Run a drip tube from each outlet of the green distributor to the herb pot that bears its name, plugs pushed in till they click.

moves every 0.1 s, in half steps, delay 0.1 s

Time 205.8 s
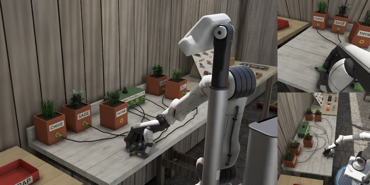C519 R498683558468589467424497565004t526549654i525587657m509562605r486557594l469556584e580573481

Ri501495500
Ri500495500
Rt499502501i500495500
Rt499499500i500499499
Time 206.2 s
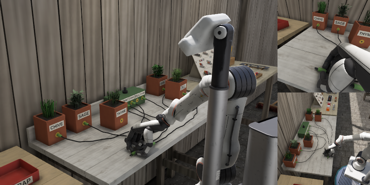C519 R498683558468589467424497565000t525550654i526581657m509562605r486557594l469556584e580573481

Rt499502499i500497498m500500498r500500498l501500499
Rt500506497i501494496m500499495r500500496l501501496
Rt500508497i502492496r500500496
Ri501494497m500500495r500500496l501501496
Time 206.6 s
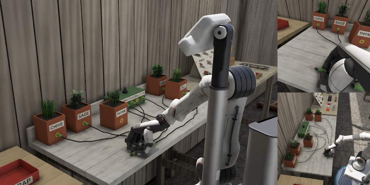C519 R498683558468589467424497565000t526550654i526579656m509562602r486557591l470556582e580573481

Rt500508497i501493497m500500495r500500496l501501497
Rm500500496r500500496l501501497
Rt500508497m500500496r500501496l500501497
Rm500500496r500501496l500500497
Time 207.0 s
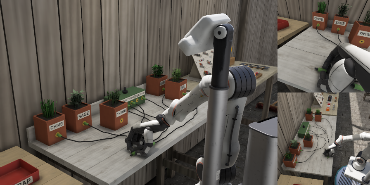C519 R498683558468589467424497565000t526551653i526579656m509562596r486557586l470558578e580573481

Ri501492497m500500496r500501496l500501497
Rm500501496r499501496l500501497
hold
Rm500502498r499502498l500501498
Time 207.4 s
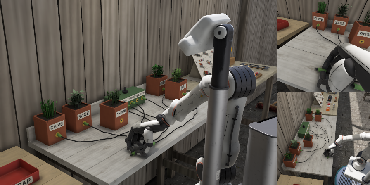C519 R498683558468589467424497565000t525551654i526579656m509562591r486558581l469559574e580573481

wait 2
R502490499r500502499
R500476500
R500454504499504498500i501494497
R500444512498508497500t500504498i501496498m500500499
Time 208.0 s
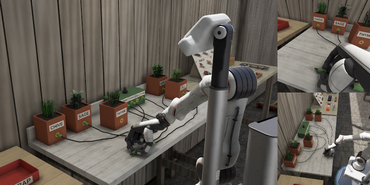C519 R498681558468589467424497565000t525551654i526579657m509564589r486561579l469560572e580574479

R499450526496518493500t500504499i501497498
R498468539492526491500t500505499i501496498
R497478546493532488500t501506498i501495497
R496484547493534488500t501507497i501494497m500500501
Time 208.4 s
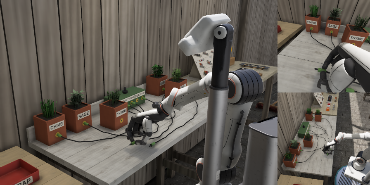C519 R498671563468589468433502574000t525551654i526579657m509564588r486561579l469560572e583575475

R496486547495534487500t501508496i501493496
R497488549496534486500i501492496
R497490546500534488500t501508496
R497490546501536490500t501509496
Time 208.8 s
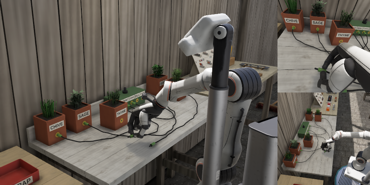C519 R497668574469591472455512588000t525551654i526579656m509564589r486561579l469560572e583574479

R497492546501536490500
R498494548504536491500
R498498548505536492500
R497498546506536494500
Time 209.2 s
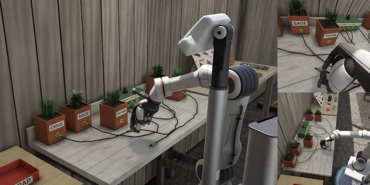C519 R496667585468593480481514597000t525551654i526579656m509564589r486561579l469560572e582573483

R497500549507536496500
R497502546508536498500
R499504545509536499500
R499504545510536501500
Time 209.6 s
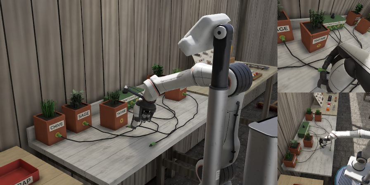C519 R495666596467594493508511599000t525551654i526579656m509564589r486561579l469560572e579572488

R499506545511536503500
R499508545512536504500
R500512542510534505500
R499514540511534507500
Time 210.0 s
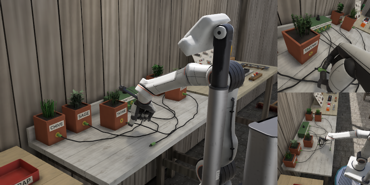C519 R495668608464593510536504593000t525551654i526579656m509564589r486561579l469560572e573572496

R498516543512536509500
R499516540510534508500
R500510523506520506500
R501502506
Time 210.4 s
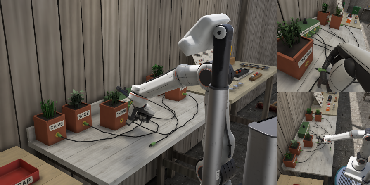C519 R494670616463590524556501583000t525551654i526579656m509564589r486561579l469560572e567573501

Rt501508497i501493497
Rt501505498i501496498m500500499
Rt501504499i500497499m499500500
Rt501504498m500500501l500499501
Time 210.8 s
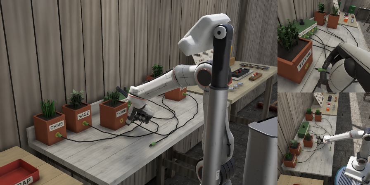C519 R494671617463589526558500581000t525551654i526579657m509564589r486561579l469560572e567573502

Rr500500501
R504500500i501496498
hold
hold
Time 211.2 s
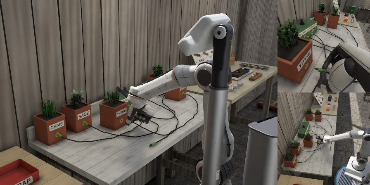C519 R494671617463589526558500581000t525551654i526580657m509564590r486561580l468559573e567573502

hold
R487506510498502497500
R476512522497502495500
R472512524497502495500i501495498l501500500
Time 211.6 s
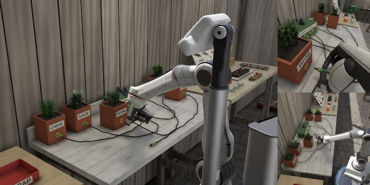C519 R493671618464589526559500581000t525551654i526580657m509564590r486561580l468559573e565573503

R478506518t501505498
R487502510m500500499r499500499
Rt500504498i500496498
hold
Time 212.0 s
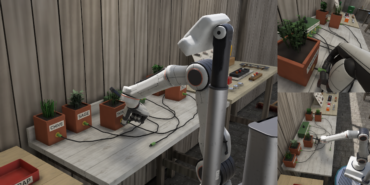C519 R488674622466591525559500580000t525551654i526580657m509564590r486561580l469559573e560575509

Rt501504498m500500501
hold
hold
hold
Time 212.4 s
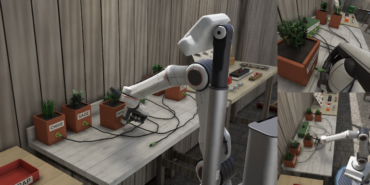C519 R488674622466591525559500580000t526551654i526580657m509564590r485561580l469559573e560575509

R502496499
hold
hold
hold
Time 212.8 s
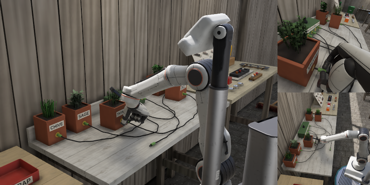C519 R488673622466591525559500580000t526551654i526580657m509564590r485561580l469559573e560575509

R498500504
R494500506
R492500507
R495498503
R498498501
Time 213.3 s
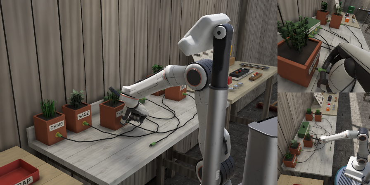C519 R487674624466591525559500580000t526551654i526580657m509564590r485561580l469559573e559575510

R500498500
hold
hold
Rt500505498i501495497m500500501r500500501l501500501
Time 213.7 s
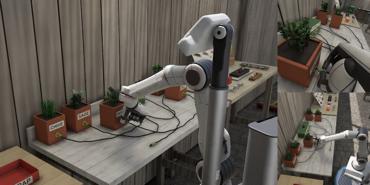C519 R487674624466591525559500580000t526551654i526580657m509564590r485561580l469559573e558575510

R500498500t501509496i502491495m500499502
Rt501513494i502488493m500500501
R498500501m500500499r500500499
Rl500500499
